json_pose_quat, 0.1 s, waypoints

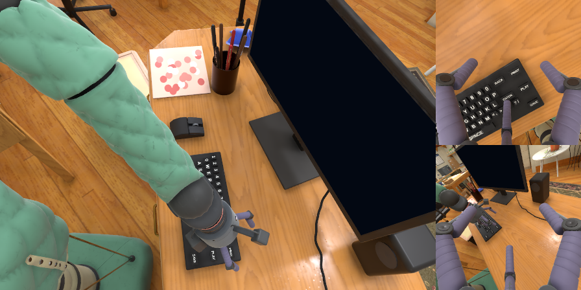R 628 -185 296, 36 91 -21, 93 -32 20, 102. L 568 116 66, 40 -15 -91, 12 -97 21, 102. Camera 497 15 727, 3 47 -88, 100 5 6
{"right": {"position": [0.628, -0.185, 0.296], "rotation": [0.297, -0.596, -0.501, -0.553], "gripper": 0.102}, "left": {"position": [0.568, 0.116, 0.066], "rotation": [0.092, 0.973, 0.078, 0.197], "gripper": 0.102}}

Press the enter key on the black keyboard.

{"right": {"rotation": [0.296, -0.596, -0.501, -0.553]}, "left": {"position": [0.569, 0.116, 0.066], "rotation": [0.095, 0.973, 0.077, 0.198]}}
